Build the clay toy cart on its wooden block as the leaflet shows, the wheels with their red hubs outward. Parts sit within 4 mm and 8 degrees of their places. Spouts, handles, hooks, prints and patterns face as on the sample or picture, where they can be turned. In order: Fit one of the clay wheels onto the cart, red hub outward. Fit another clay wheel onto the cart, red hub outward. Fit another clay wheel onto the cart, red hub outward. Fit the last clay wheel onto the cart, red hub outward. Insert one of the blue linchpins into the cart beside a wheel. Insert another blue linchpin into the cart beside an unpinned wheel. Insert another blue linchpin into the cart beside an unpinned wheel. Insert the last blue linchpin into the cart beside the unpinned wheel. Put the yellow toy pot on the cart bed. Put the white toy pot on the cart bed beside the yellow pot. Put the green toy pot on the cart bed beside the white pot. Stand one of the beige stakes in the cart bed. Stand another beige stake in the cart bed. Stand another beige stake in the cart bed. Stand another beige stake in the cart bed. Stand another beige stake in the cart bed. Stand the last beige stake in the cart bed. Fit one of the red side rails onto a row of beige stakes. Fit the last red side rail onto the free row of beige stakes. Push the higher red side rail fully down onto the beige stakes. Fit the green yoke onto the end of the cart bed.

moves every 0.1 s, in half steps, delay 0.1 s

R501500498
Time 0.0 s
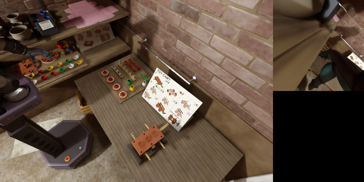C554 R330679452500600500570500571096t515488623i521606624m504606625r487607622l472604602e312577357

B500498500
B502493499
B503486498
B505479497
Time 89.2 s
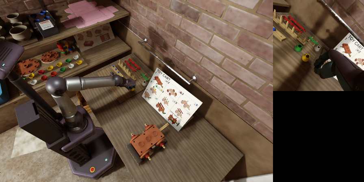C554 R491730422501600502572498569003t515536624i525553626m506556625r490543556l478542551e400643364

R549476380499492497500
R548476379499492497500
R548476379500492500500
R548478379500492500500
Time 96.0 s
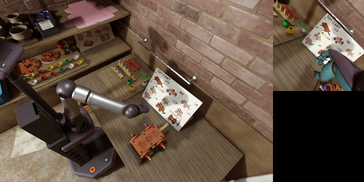C554 R509728377502600504565496576026t515526625i524567625m507567625r490540566l478540559e412645362

R444516620500506500500
R444514620499508502500
R445514618
R447514619500506500500
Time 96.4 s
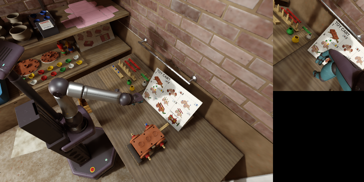C554 R500731399502600503568497573026t515526625i524567625m507567625r490540566l478540559e403644363

R447514619500506500500
R446514620500508500500
R446514620500508500500
R446514620500508500500
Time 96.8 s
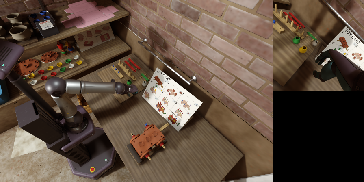C554 R489734423502600502571497570026t515526625i524567625m507567625r490540566l478540559e401643364

R447514619500506500500
R447514619499506502500
R447514619499506502500
R447516619500508500500
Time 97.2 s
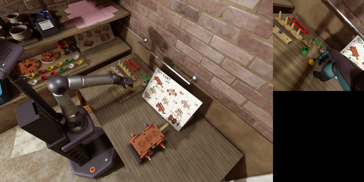C554 R481736441501600501573498568026t515526625i524567625m507567625r490540566l478540559e403644369

R447516619500508500500
R447514619500508500500
R447514619500508500500
R447514619500508500500e491522584
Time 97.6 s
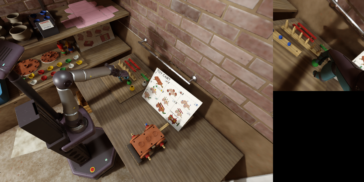C554 R472739463501600501576499565026t515526625i524567625m507567625r490540566l478540559e405646381

R447514619500508500500e487526588
R448514617500508500500e484530589
R449514615e486534586
R453518606502506501500
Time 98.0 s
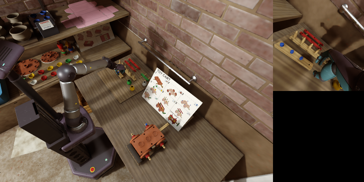C554 R463742484501600500579499561026t515526625i524567625m507567625r490540566l478540559e402651396

R466532577502506501500
R479546543
R491552516500502500500
R497546501
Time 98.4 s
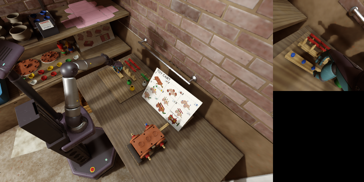C554 R458751495500600500581500559026t515526625i524567625m507567625r490540566l478540559e401657406

R499530497
hold
hold
hold
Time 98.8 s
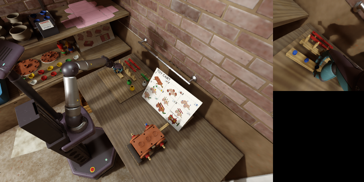C554 R458753495500600500581500559026t515526625i524567625m507567625r490540566l478540559e401658408

hold
hold
R502496496
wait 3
Rt500506500i500496500m500495500
hold
Rt500506500i500496500
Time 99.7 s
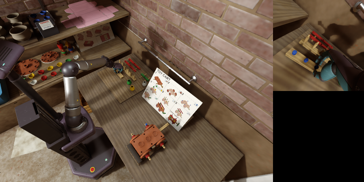C554 R459753495500600500581500559022t515528625i524566625m507565625r490540566l478540559e401658408

Rt500505500i500495500m500495500
Rt500505500m500495500
Rt500505500i500495500m500495500
Rt500505500i500495500m500495500
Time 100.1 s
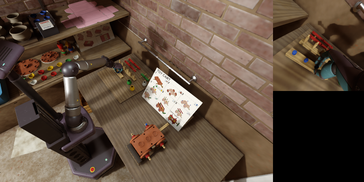C554 R459753495500600500581500559009t515535625i524560625m507558625r490540566l478540559e401658408

Rt500500499i500495500m500498500
Rt500503499i500499500
Rt500508498i499498499m499497499
Rt501513496i499497498m499496498r500500497l501500498
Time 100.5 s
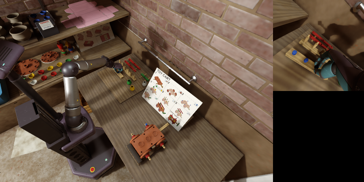C554 R459753495500600500581500559008t515535625i524557626m507557626r490540566l478540559e401658408

Rt501513496i499496498
Ri499495498m500495497r500500497l501500497
Rr500500497
Ri499494498m500495498l501500498
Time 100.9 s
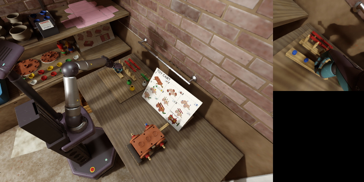C554 R459753495500600500581500559005t515537624i524558625m506557625r490540563l479540557e401658408

Rr500500497l500500498
hold
Rr500501497l500500498
R501494498t501512496l500501498
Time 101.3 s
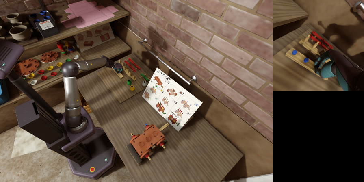C554 R459753495500600500581500559005t515537624i524558625m506557625r490540560l479540555e401658408

R501476498r500501498l500501498
R502454496i498494498m500494497r500501498l500501498
R504434486
R511428470500498500500
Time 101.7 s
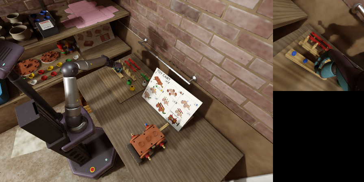C554 R459749495500600500581500559005t515537624i524558625m506557625r490541557l478541552e401656405

R526442437500496500500r499501499l500501499
R542460405500494500500
R553474381500494500500
R556478374500492500500
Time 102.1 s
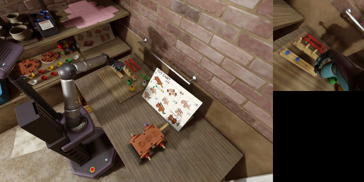C554 R464739483501600500579499561005t515537624i523558625m507557625r490542556l478542551e403650392

R555478371
R555478371501494498500
R555478371501494498500
R556478374501492498500
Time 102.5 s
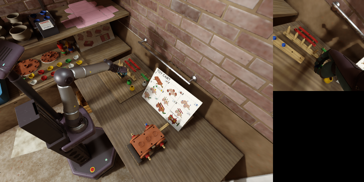C554 R474736461501600501577499564005t515537624i523558625m507557625r490542556l478542551e403645377

R555478373500492500500
R553478372500492500500
R549478371500494500500
R545478369500494500500
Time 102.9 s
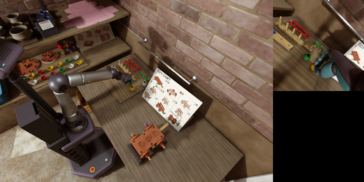C554 R485732436501600501574498568005t515537624i523558625m507557625r490542556l478542551e401644367

R542478367501492498500
R536480365501492498500
R532480365501492498500
R528480364500492500500
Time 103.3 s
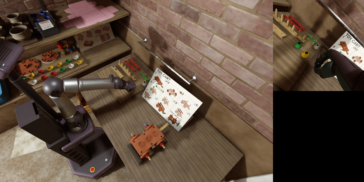C554 R491729416502600502571497570005t515537624i523558625m507557625r490542556l478542551e397643362

R524478364500492500500
R520478362499492497500t500512496i499493498r500501500
R514478362499494497500
R509480362500494500500
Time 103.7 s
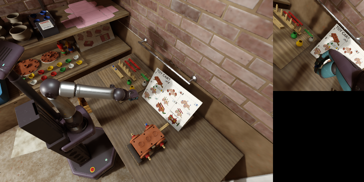C554 R495725392503600502568497573005t515537624i524558625m507557625r490543556l478542551e395643361

R505480362500494500500
R502482363500492500500
R500480362
R500480362500494500500
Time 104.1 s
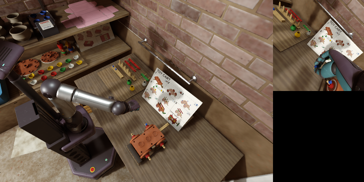C554 R496721365503600503565496576005t515537624i524558625m507557625r490543556l478542551e398643361

R499480361500494500500
R500484364500492500500
R498500381500492500500
R500520408
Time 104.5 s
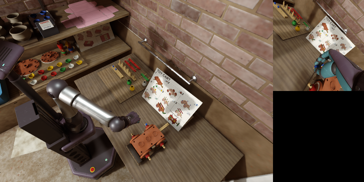C554 R496718341503600503561496579005t515537624i524558625m507557625r490543556l478542551e408644360

R499538445500496500500
R500542476
R498532495
hold
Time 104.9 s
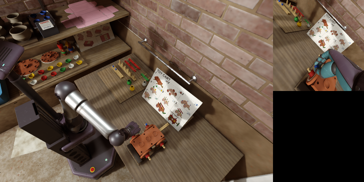C554 R496724334503600503560495580005t515537624i524558625m507557625r490543556l478542551e415646358

hold
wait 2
R500500500
R500502500
R500512500
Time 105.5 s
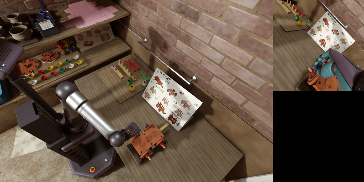C554 R496726334503600503560496580005t515537624i524558625m507557625r490543556l478542551e415646358

R500522500502500501500
R500528500
R500526500
R498524499502500501500
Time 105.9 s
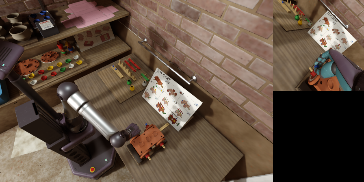C554 R496729334503600504560495580005t515537624i524558625m507557625r490543556l478542551e417646358

R498520499
hold
Rt500511496
hold
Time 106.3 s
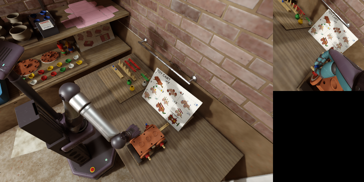C554 R496733334502600505560495580005t515537624i524558625m507557625r490543556l478542551e419647358

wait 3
R497500501
hold
hold
R499500502
hold
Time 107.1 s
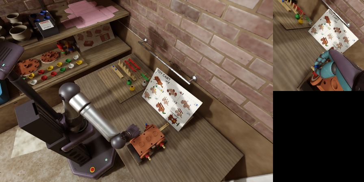C554 R496733335502600504560495580005t515537624i524557625m507556625r490543556l478542551e418647358

hold
R498506499
R498512499
R498516499
R500516500
R500512500
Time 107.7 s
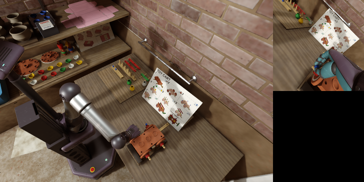C554 R496735334502600504560495580005t515537624i524557625m507556625r490543556l478542551e420647357

hold
hold
Rt500508498i499495498m499496498
Rt500503499i500498499m500498499
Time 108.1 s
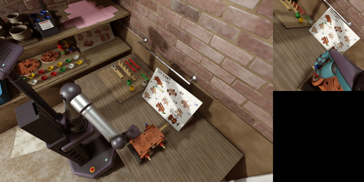C554 R496736334503600504560495580005t515537624i524557625m507556625r490543556l478542551e420647357

Rt500499500i500501500m500501500
Rt500497500i500504500m501503500
Rt500495500i500505500m500505500
Rt500490500i500510500m500511500r500498503l501498502
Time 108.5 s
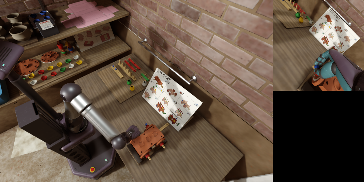C554 R496736334502600504560495580010t515534625i524560625m507558625r490543556l478542551e420647357

Rt500492500i500507500m500509500r500497504l500499503
Rt500495500m500505500r500499505l501498506
Rr500499503l500499504
Rr500500502
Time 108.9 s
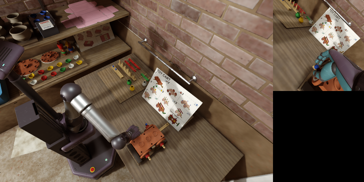C554 R496736334502600504560495580026t515526625i524567625m507567625r490541561l478540556e420647357

R497494501r500500502l500500502
R497478501r500500502
R497458501r500500502l501500502
R499444513500502500500r500500502
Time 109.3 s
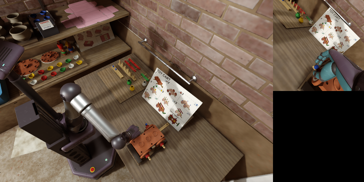C554 R496733335503600505560495580027t515526625i524567625m507567625r490541563l478539558e418647358

R500442530r500500502l501500501
R498462567500504500500r500500502
R499488600l500500501
R499506624497504501500
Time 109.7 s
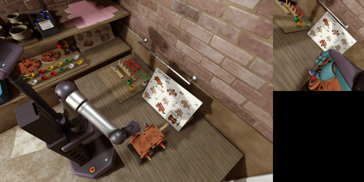C554 R496726344502600504561495579027t515526625i524567625m507567625r490541566l479539559e410645360

R498512631497504501500
R498512633
R496514632500504500500
R494512631500504500500
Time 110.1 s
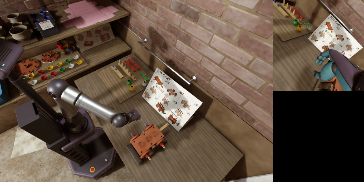C554 R496728365502600503563497578026t515526625i524567625m507567625r490541566l478539560e402643362

R490514631500506500500
R486512630
R481514630500504500500
R476512627500504500500
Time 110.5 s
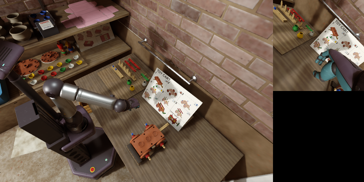C554 R494731391501600502565497576026t515526625i524568625m507567625r490541566l478539560e398643362

R471512627500504500500
R465512627500504500500
R462512625500504500500
R456512623500504500500
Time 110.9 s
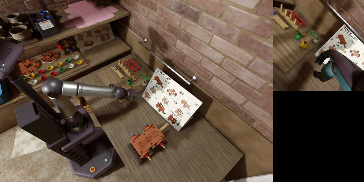C554 R489733413501600502567498574026t515526625i524568625m507567625r490541566l478539560e398643363

R452512623500504500500
R448512621500504500500
R448512621500504500500
R449512619500506500500
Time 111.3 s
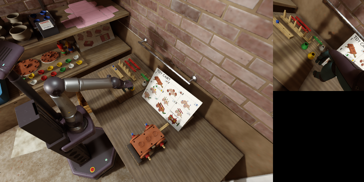C554 R481735432501600501569499573026t515526625i524568625m507567625r490541566l478539560e400643366

R449512619
R449514619502506501500e511510560
R449514619
R449512619500504500500
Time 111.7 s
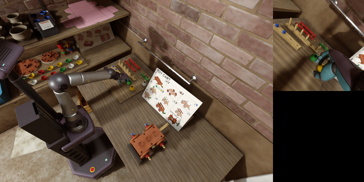C554 R471738457501600501571499571026t515526625i524568625m507567625r490541566l478539560e403645376

R449510619500504500500
R447512619500506500500
R447512619
R447512619500504500500
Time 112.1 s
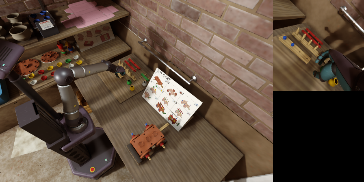C554 R462741478500600500573500569026t515526625i524568625m507567625r490541566l478539560e402649390

R450512618500504500500
R451512614500504500500
R454516607502504501500
R466530577502504501500
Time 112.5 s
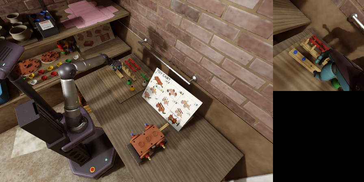C554 R455743497500600500574500567026t515526625i524568625m507567625r490541566l478539560e400656405

R480546544
R491550516500502500500
R498546504
R499528497
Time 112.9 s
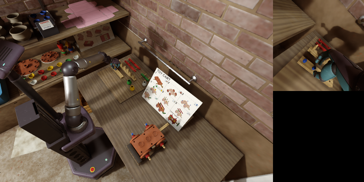C554 R451750505500600500575500566026t515526625i524568625m507567625r490541566l478539560e399661412

R499514497
R499502497
hold
hold
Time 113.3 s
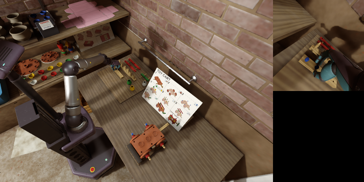C554 R451753505500600500575500566026t515526625i524568625m507567625r490541566l478539560e399661413

hold
hold
R500496496
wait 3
Rt500506500i500495500m500496500
hold
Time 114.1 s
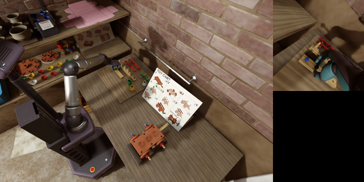C554 R451753505500600500575500566025t515527625i524567625m507567625r490541566l478539560e399661413

Rm500495500
Rt500505500i500495500m500495500
Rt500505500i500495500m500495500
Rt500505500i500495500m500495500
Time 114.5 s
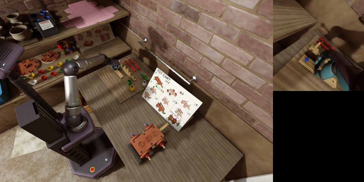C554 R451753505500600500575500566011t515534625i524560625m507560625r490541566l478539560e399661413

Rt500505500i500495500m500495500
Rt500501500i500495500m500495500
Rt500503499i499499500m500499500
Rt501508497i499498498m499498498r500500499l501500499
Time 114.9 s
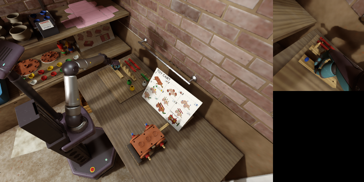C554 R451753505500600500575500566007t515534625i524556626m507557626r490541566l478539560e399661413

Rt501513495i499497498m499497497r500500497l501500497
Rt501513496i499495498m499495497
Rt501509497r500500497
Rt500507498i499496499m500496499r500500497l501500498
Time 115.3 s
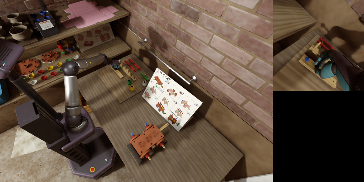C554 R451753505500600500575500566005t515538624i524557625m506557625r490540563l479539557e399661413

Rl501500498
Rr500500497l500500498
Rl500500498
Rr500501497l500500498
R501494498
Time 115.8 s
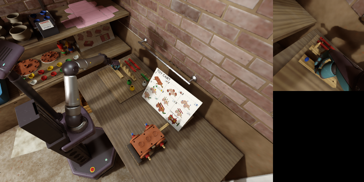C554 R451753505500600500575500566005t515537624i524557625m506557625r490540559l479539554e399661413

R501478498t500507498r500501498l500501498
R502456496
R503436488
R509430475500502500500r500501499l500501499
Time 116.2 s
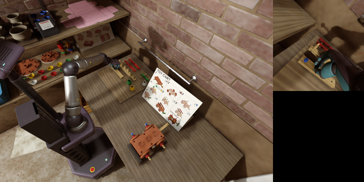C554 R451749505500600500575500566005t515537624i524557625m506557625r490541557l478540552e399659410

R526440446501504498500
R543458414501506498500
R556474389500508500500
R558478381500508500500
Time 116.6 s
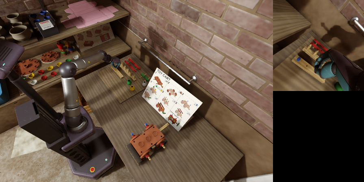C554 R456739495501600500577499564005t515537624i524557625m506557625r490542557l478541551e400653400

R558480379
R558480379500506500500
R558480379500506500500
R560480380501508498500
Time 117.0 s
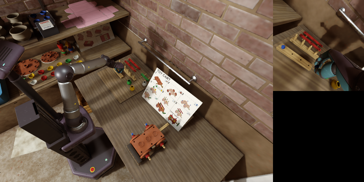C554 R467736474501600500579499561005t515537624i524557625m506557625r490542557l478541551e401647386

R560480380
R560480380498506499500
R558480379500506500500
R558480381500508500500
